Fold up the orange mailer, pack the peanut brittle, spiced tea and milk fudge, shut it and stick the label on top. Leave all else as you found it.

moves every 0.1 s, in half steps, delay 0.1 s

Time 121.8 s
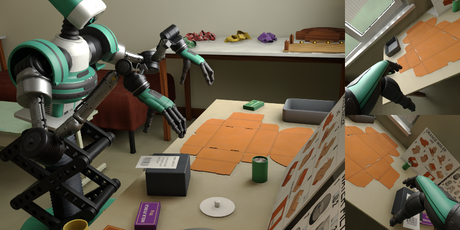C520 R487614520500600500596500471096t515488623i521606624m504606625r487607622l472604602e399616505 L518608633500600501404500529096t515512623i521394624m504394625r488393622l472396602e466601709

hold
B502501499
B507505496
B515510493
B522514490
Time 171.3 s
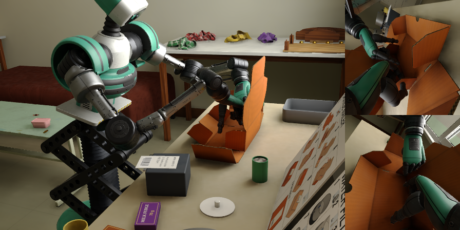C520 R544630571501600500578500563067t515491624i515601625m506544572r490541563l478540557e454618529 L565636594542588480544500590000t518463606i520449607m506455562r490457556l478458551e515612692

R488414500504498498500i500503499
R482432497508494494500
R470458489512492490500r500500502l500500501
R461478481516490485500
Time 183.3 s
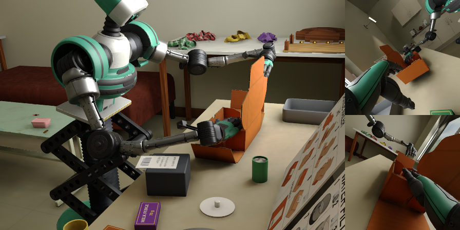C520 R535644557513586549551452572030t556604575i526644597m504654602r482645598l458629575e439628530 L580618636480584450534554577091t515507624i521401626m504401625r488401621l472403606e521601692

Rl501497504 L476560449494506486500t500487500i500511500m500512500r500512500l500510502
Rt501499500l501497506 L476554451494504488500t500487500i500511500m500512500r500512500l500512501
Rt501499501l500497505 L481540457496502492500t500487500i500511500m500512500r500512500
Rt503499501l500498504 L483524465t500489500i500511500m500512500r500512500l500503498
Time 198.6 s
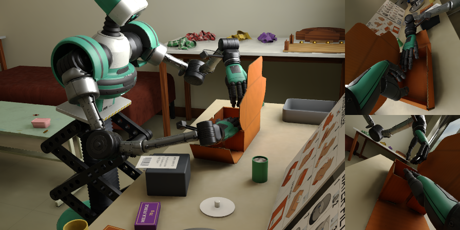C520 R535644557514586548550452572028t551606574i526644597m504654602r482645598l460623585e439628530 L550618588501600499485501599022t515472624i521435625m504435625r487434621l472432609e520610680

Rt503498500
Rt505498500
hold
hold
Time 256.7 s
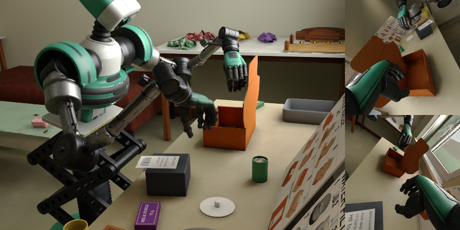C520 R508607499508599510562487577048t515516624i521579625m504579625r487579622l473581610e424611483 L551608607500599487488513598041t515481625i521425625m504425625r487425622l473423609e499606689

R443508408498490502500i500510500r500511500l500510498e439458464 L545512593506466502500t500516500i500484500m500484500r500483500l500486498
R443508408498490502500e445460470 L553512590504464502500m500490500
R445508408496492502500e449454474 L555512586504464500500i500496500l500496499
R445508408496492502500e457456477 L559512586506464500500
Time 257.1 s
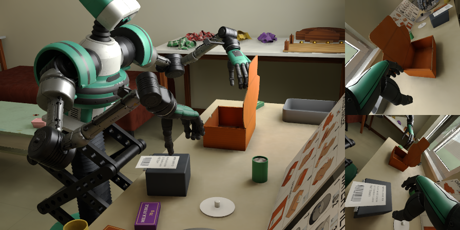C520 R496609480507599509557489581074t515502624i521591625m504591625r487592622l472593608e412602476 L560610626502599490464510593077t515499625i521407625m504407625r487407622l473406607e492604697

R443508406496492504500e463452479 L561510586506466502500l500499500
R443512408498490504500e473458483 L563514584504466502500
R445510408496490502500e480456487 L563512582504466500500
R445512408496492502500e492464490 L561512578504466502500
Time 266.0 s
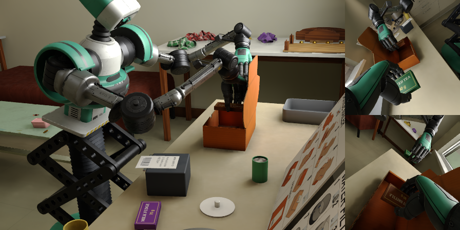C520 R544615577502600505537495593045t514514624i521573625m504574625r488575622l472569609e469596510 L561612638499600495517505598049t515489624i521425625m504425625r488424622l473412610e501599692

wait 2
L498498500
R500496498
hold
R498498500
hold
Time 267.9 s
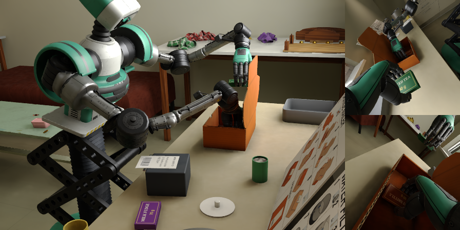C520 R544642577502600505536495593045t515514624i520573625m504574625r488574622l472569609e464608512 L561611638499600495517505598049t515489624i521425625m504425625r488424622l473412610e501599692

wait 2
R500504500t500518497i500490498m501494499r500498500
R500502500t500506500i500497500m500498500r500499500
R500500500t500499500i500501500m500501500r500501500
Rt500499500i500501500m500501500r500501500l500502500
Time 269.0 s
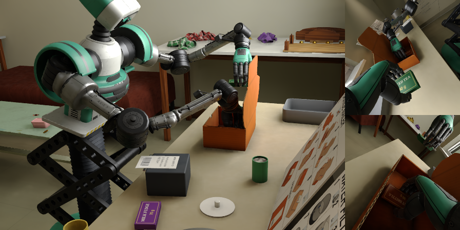C520 R544639577502600505536495593059t515508624i520582626m504581626r488582622l472578609e464607511 L561612638499600495517505598049t515489624i521425626m504425625r488424621l473412610e501599692

R498434502t500499500
R498416500t500502500
R498404500
R496410492500504500500
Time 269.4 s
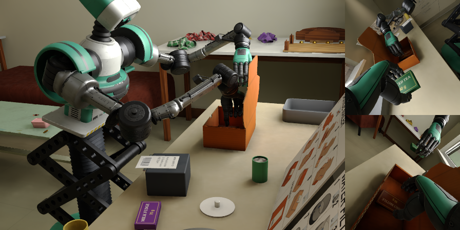C520 R543625577502600505536495593063t515507624i520585626m504585626r488586622l472588609e467602510 L561611638499600495517505598049t515489624i521425626m504425625r488425621l473412610e501600692

R489430480500506500500
R477454457500512500500
R466474437500518502500
R457486419500524502500
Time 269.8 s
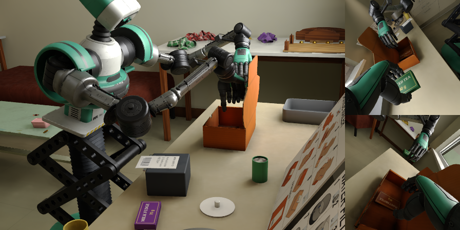C520 R540612570503600504542495590063t515508624i520585626m504585626r488586622l472588609e467597506 L561612638499600495517505598049t515489624i521425626m504425625r488425621l473412610e501600692

R451490410500526500500e432508426 L498498496
R447492404500528500500 L493500482500502500500
R445492402500528502500 L489500462
R447494402500528502500 L482502437500504500500
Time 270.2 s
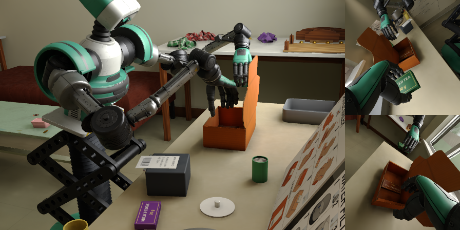C520 R529610549504600504561495579063t515508624i520585626m504585626r488586622l472588609e449599488 L560612634499600495518505598049t515489624i521425626m504425625r488425621l473412610e501600691

R449492402500528502500 L477504417500506500500
R447492404500528502500 L475504405500506500500
R447494404500528502500 L473504401500506500500
R447496402500528500500 L471504399500506500500
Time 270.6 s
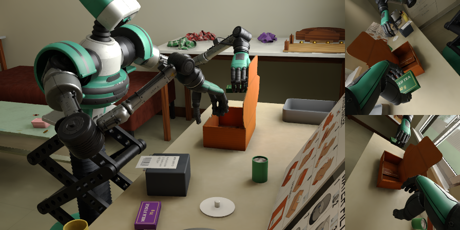C520 R519609531504600504575494566063t515508624i520585626m504585626r488586622l472588609e435598480 L556613618498600495521505598049t515489624i521425626m504425625r488425621l473412610e504603685

R447496402500528500500e401470465 L471504399500506500500
R447500404498528502500e401462471 L471504399498506498500
R449502404498528502500 L473504401498506498500
R449504404500528500500 L473504405498506500500
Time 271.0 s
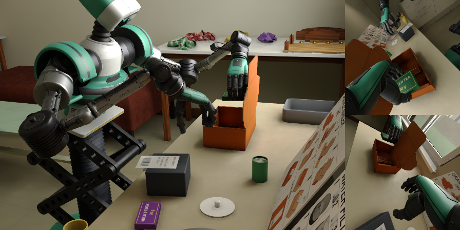C520 R507609508505600502588495547063t515508624i520585626m504585626r488586622l472588609e409591472 L549614594498600496526505596049t515489624i521425626m504425625r488425621l473412610e511608671

R447506404500528500500 L475504411500506500500
R447510404500528502500 L480502431500506500500t500477496r500502500
R449510404500528502500 L486502452
R449510404500528500500 L493500476
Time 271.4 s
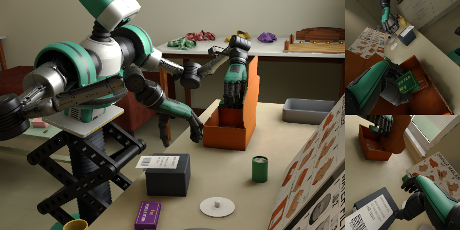C520 R496611487505600502596495528063t515508624i520585626m504585626r488586622l472588609e388574472 L545615578498600496530504595049t515489624i521425626m504425625r487424621l473412610e514609660

R447508406498528500500
R447508404498528500500
R447510404500528500500 L500500502
R449510406500528500500
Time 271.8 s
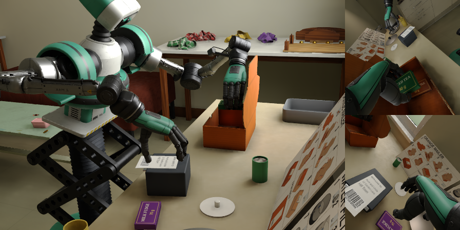C520 R485613467505600501600495508063t515508624i520585626m504585626r488586622l472588609e377555479 L545615577498600496530505595049t515489624i521425626m504425625r487424621l473412610e514609660

R453510411500526500500
R464508431500520500500
R474506453500514502500
R485502476
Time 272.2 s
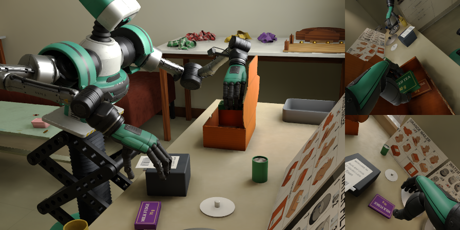C520 R477615452505600500600495493063t515508624i520585626m504585626r488586622l472588609e373551481 L545615577498600496530505595049t515489624i521425626m504425625r487424621l473412610e514609660

R494500492498502500500
hold
hold
hold
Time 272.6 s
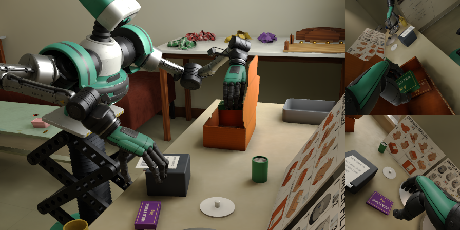C520 R476615451505600499600495492063t515508624i520585626m504585626r488586622l472588609e373551482 L545615577498600496530505595049t515489624i521425626m504425625r487424621l473412610e514609660

hold
R500516508t500495500i501505500m500506500r500505500l501504499 L500518500t499477497
R501536516500502500500 L500538502
R503562526500504500500 L500558502
R503576532500504500500l500502500 L500568500
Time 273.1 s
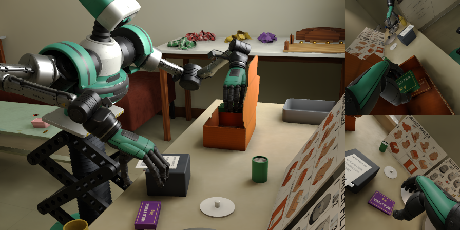C520 R476618453505600500600495492070t515504624i521589626m504589626r488590622l473591608e373551482 L545619578498600496530505595049t514489624i521425626m504425625r487424621l473412610e513610660

R501582528500504500500l500501500 L500568500
R501574518 L500560500
R500562510 L500546500
R500548504 L498534500
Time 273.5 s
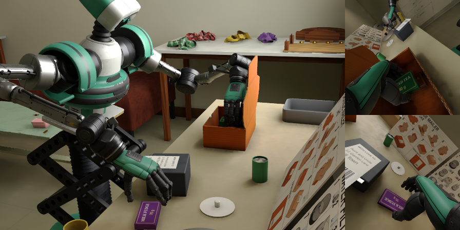C520 R477636458505600499599495489073t515503624i521590626m504591626r488591622l473592608e377554479 L545634578498600496530505595049t514489624i521425626m504425625r487424621l473412610e509616663

R500536500 L498526500
R498526500 L500520500
R498512500 L500512500
hold
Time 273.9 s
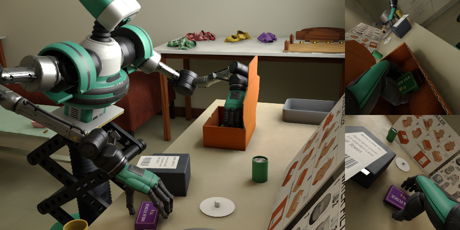C520 R477643459505600499599495489073t515503624i521590626m504591626r488591622l473592608e378556478 L545639578498600496530505595049t514489624i521425626m504425625r487424621l473412610e507617663

hold
Rt500505500i500496500m500495500r500496500l500495501 Lt501488499i500506499m500503499r500502500
Lt501500500i500501500m500501500r500501500l500499500
Rm500495500r500496500l500495501 Lt500501500i500499500m500499500r500499500
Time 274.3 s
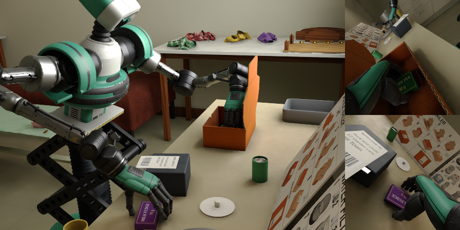C520 R477643459505600499599495489067t515505624i521587626m504587626r488588622l473588609e378556478 L545639578498600496530505595051t514490624i521425626m504424625r487424622l473412609e507617663

Rt500505500i500496500m500495500r500495500l500495500 Lt500501500i500498500m500498500r500498500l500498499
Rt500505500i500496500m500495500r500495500l500495500 Lt500501500i500498500m500497500r500497500l500498499
Rt500505500i500496500m500495500r500495500l500496500 Lt500502500i500497500m500497500r500497500l500497499
Rt500505500i500496500m500495500r500495500l500496500 Lt500507500i500489500m500490500r500490500l500492497
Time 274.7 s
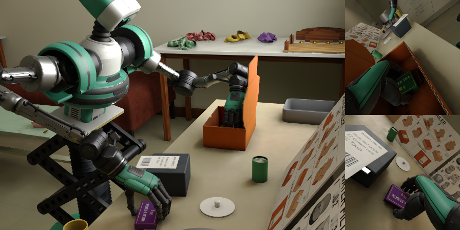C520 R477643459505600499599495489059t515509624i521584626m504582626r488583622l473583609e378556478 L545640578498600496530505595055t514492624i521423626m504422625r487422622l473410609e507617663

R500500500t500505500i500495500m500495500r500495500l500495500 Lt501505500l500495498
Ri500495500m500494500r500495500 Lt501502500i500493500
Rt500504500i500495500m500494500r500495500l500496500 Lt501497500
Rt500499500i500495500m500500499r500495500l500495500 Ll500501501
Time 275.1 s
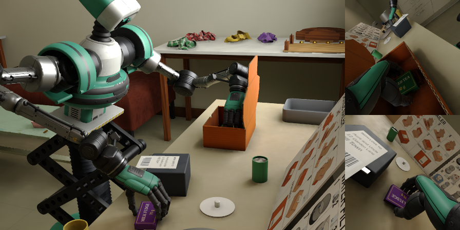C520 R477643459505600499599495489050t515512624i521578626m504577626r488578622l473578609e378556478 L545640578498600496530505595069t515497624i521413626m504413625r487413622l473404607e507617663

Ri500494500r500499500 Ll500503501
Rt500505499i500498499m500498499r500499500l500496500 Ll500504502
Rt501515499i500495499m500495500r500498499 Ll500504501
Rt501523497i499492498m500493499r500497499 Ll500501501
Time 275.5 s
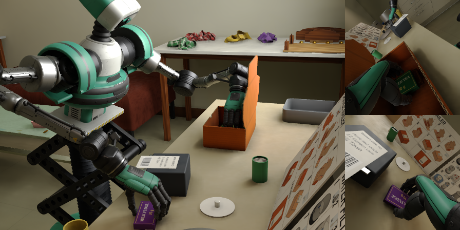C520 R477643459505600499599495489049t515512624i521576625m504576625r488576622l473572609e378556478 L545640578498600496530505595066t515494624i521413626m504413625r487412622l473409609e507617663

R500500500t501524496i499490498m500493498
R500492500t501524496i499488498m500492498l500499500 L500490500
R500480500 L500476500
R500460500i500488498 L500458500
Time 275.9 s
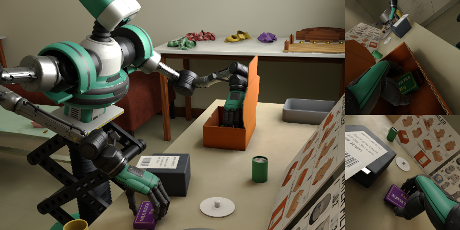C520 R477642459505600499599495489047t515514624i521575625m503575625r487576621l473572609e378556478 L545638578498600496530505595066t515494624i521413626m504413625r487412622l473410609e507617663

R500442500 L500446500
R500422502 L500430502
R502404502 L500414502
R504400508500498500500 L500414510498502500500
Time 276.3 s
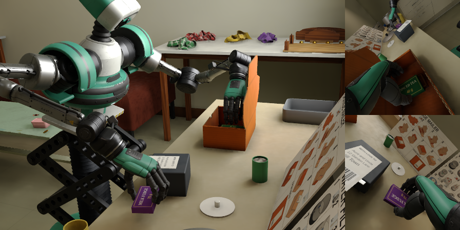C520 R477629459505600499599495489047t515514624i521575625m503575625r487576621l473571609e376551480 L545626578498600496530505595066t515494624i521413626m504413625r487412622l473410609e510614662

R511410522500494500500 L503430522496502500500
R521430539502488500500 L509452546492500502500
R536454561502480502500 L516468572488500504500
R547472581500474500500 L521480591486500506500
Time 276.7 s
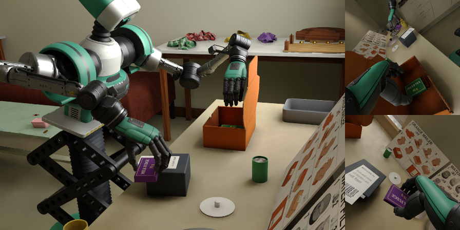C520 R480612464505600500600495495047t515514624i521575625m503575625r487576621l473571609e373548483 L546612584497600491531509595066t515494624i521413626m504413625r487412622l473410609e513609663

R551486592500470500500t499523496 L525484601484500507500
R553492596500470500500 L525486605482500507500
R553496594502470500500 L523486605482500507500
R553494592502470500500e577656463 L523486605482500507500
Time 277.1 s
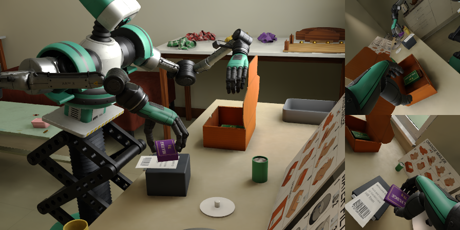C520 R492609486505600501598495519047t515514624i521575625m503575625r487576621l473571609e383564474 L552608608493597477530524592066t515494624i521413626m504413625r487412622l473410609e506608679

R553494592502470500500e599664479 L525488607484500507500
R557492596500470498500 L525488605484500507500e479478545
R557496602500470500500 L523490603484500507500e482466549
R557496602500468500500 L521488591486500506500e485458544
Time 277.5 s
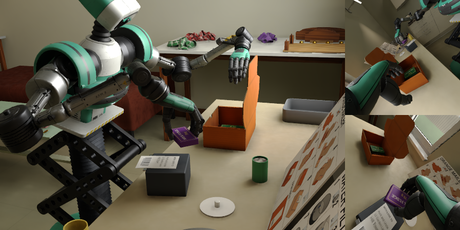C520 R502608503505600502593495537047t515514624i521575625m503575625r487576621l473571609e399588472 L556606626489594466529535589066t515494624i521413626m504413625r487412622l473410609e502606686

R555500600500468500500 L514492570490500504500e491466532
R555504598500468498500 L509496542494500502500e497482516
R555506596500470498500 L505498518
R555508598502470500500
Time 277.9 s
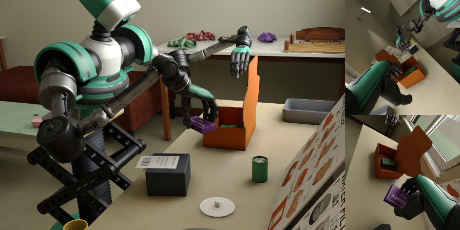C520 R516609527504600503580495560047t515514624i521575625m503575625r487576621l473571609e428600478 L559604639487591460528542586066t515494624i521413626m504413625r487412622l473410609e500600693

R553510598502470500500
R553510598500468498500
R555510596500468498500
R555512596502470498500
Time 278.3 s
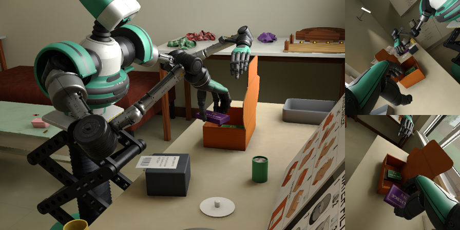C520 R527611548503600503564496577047t515514624i521575625m503575625r487576621l473571609e448602489 L559604639487591460528542587066t515494624i521413626m504413625r487412622l473410609e500600693

R555512596502470498500
R553512596502470498500
R553510594502472498500
R547510581500476498500e556472558
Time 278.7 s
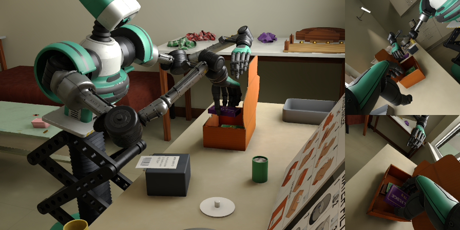C520 R538614568502600505546495589047t515514624i521575625m503575625r487576621l473571609e463600504 L559604639487591460528542587066t515494624i521413626m504413625r487412622l473410609e500600693

R534508561500482498500e539472543
R521504535502488498500
R510500514
R502498502
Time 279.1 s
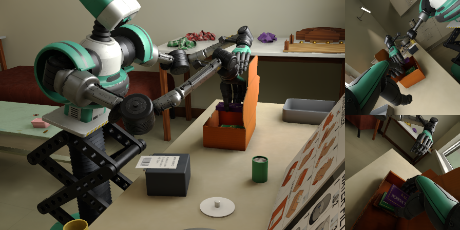C520 R543615577502600504537495593047t515514624i521575625m503575625r487576621l473571609e469597510 L559604639487591460528542587066t515494624i521413626m504413625r487412622l473410609e500600693

hold
hold
R500514498
R500532498m501491498
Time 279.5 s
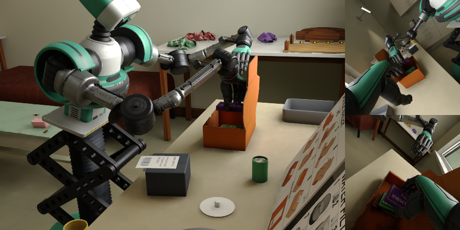C520 R544615577502600505537495593047t515514624i521575625m503575625r487576621l473571609e469597510 L559604639487591460528542587066t515494624i521413626m504413625r487412622l473410609e500600693

R500548498
R500556500
R498554500
R498546500
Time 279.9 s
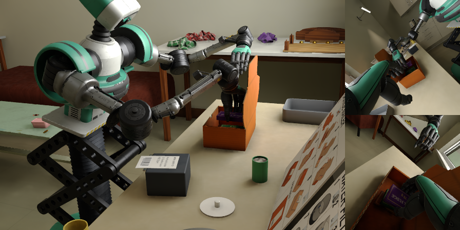C520 R544626577502600505537495593047t515514624i521575625m504575625r487576621l473571609e467601511 L559604639487591460528542587066t515494624i521413626m504413625r487412622l473410609e500600693

R500534500
R500526500
R498522500
R498518500
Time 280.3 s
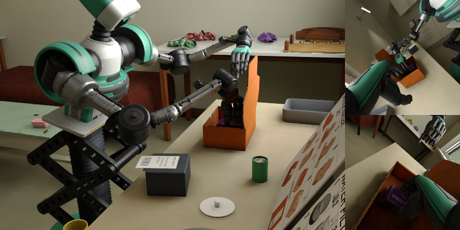C520 R544634577502600505537494593047t515514624i521575625m504575625r487576621l473571609e465605511 L559604639487591460528542587066t515494624i521413626m504413625r487412622l473410609e500600693

R500510500
hold
hold
hold
Rt500512499i500494499m500496499r500499500 Lt500506500i500494500m500494500r500494500l499495498
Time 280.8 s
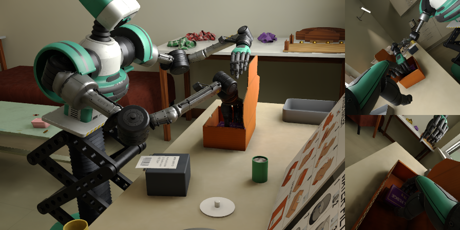C520 R544634577502600505537494593047t515514624i521575625m504575625r487576621l473571609e465605511 L559604639487591460528542587066t515494624i521413626m504413625r487412622l473410609e500600693

R500500498t499500500i500500501m500499500r500500501 Lt500509500i500491500m500491500r500491500l499493497
Rt500499500i500501500m500501500r500501500l500501500 Lt500508500
Rt500499500i500502500m500502500r500502500l500502500
Rt500498500i500502500m500502500r500503499l500503500
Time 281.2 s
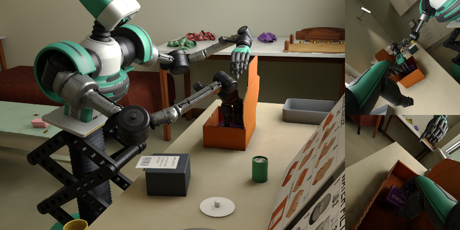C520 R544634577502600505537495593051t515511624i521577626m504577625r487577622l473572609e465605511 L559604639487591460528542587083t515502624i521404626m504404625r487404622l472403606e500600693

R498498500t500498500i500503500m500503500r500503500l500504500
R498484500t500493500i500509500m500509500r500509500l500513500 L508500498496500496500
R500466500t500495500l501512500 L518504495492502488500
R500446500t500497500l501509500 L528508493487502480500
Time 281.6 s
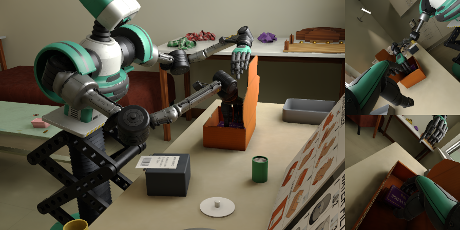C520 R543632577502600505537494593060t515507625i521583626m504583625r487583622l472581610e465605511 L560604639489590458528543586084t515503624i521404626m504404625r487404622l472403606e500600692

R500434502 L536508491483502477500
R498414500500504500500r500501500l500501500 L542508489481502473500
R498398496500508500500l499502500e516454489 L544510489481502471500
R496394488502520498500l499503500e507454480 L544510489481502471500
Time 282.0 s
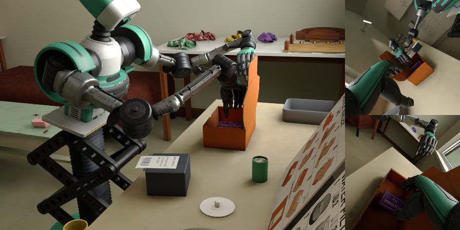C520 R543614576502600505540494592066t515506624i521586626m504586625r487587622l473587609e469597510 L570606636506584446540547579084t515503624i521404626m504404625r487404622l472403606e503603687

R493398482504530498500 L544512489483502471500
R491404478506536496500 L544512487483502471500
R489406480506536496500 L544512489481502471500
R491408478506536496500 L544510489481502471500
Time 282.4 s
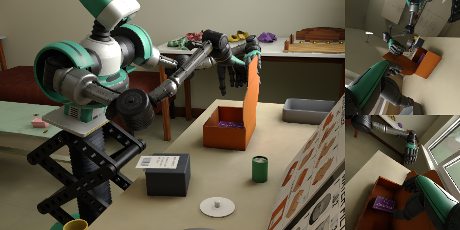C520 R542594572507599507560490579066t515506624i521586626m504586625r487587622l472588610e468590505 L579609633521573436551548571084t515503624i521404626m504404625r487404622l472403606e506605681

R491408480504538496500t500501500 L540510491483502473500
R491408478504538496500 L532508491487502478500
R491410480506536496500 L522506495492500486500
R499422480506532496500 L510502498496500492500
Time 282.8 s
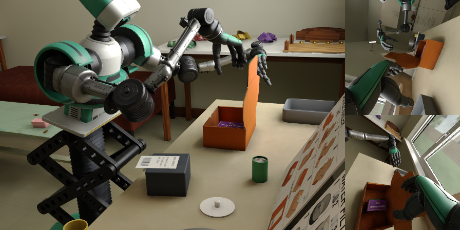C520 R541575568512599509579485560065t515507624i521586626m504586625r487587622l472588610e468581502 L587610631531563428559546566084t515503624i521404626m504404625r487404622l472403606e510605676

R509438480504528496500 L504500500
R525466479502518498500
R541492479500510500500
R545508481
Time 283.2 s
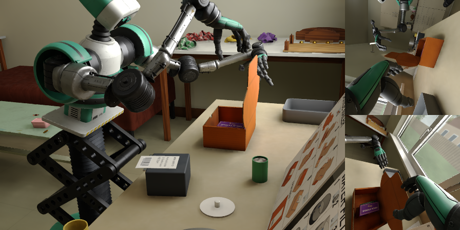C520 R546567564515599509586483547065t515507624i521586626m504586625r487587622l472588610e469576503 L587610631532562428560546565084t515503624i521404626m504404625r487404622l472403606e510605676

R540512485
R524508491
L498498500
hold
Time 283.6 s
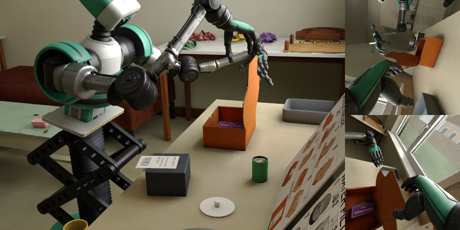C520 R551568561515599508587483547065t515507624i521586626m504586625r487587622l472588610e470576504 L587610631532562428560546566084t515503624i521404626m504404625r487404622l472403606e510605676

hold
R496514500t500497500i500503500m500503500r500503500l500504499
R494528500t500492500i500509500m500509500r500509500l500508497
R492530502t500491500i500509500m500509500l500508497e490518486
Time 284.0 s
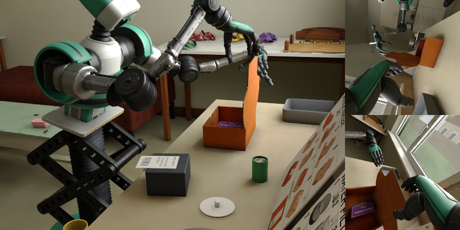C520 R551571561515599508587483547071t514504625i521590626m504590625r487591622l472592608e470578503 L587610631532562428560546566084t515503624i521404626m504404625r487404622l472403606e510605676

R488522504
R480514507
R472508509
R468510511
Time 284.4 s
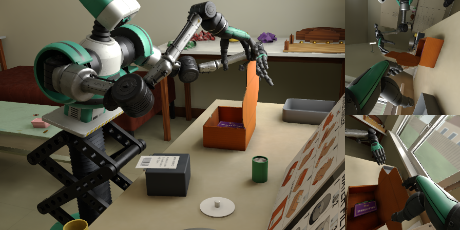C520 R547574563516598509586482547084t514497624i521597625m504596625r487596622l472597606e468580501 L587610631532562428560546566084t515503624i521404626m504404625r487404622l472403606e510605676

R466512513
R462514515
R460518515
R460526515i500498500m501499500
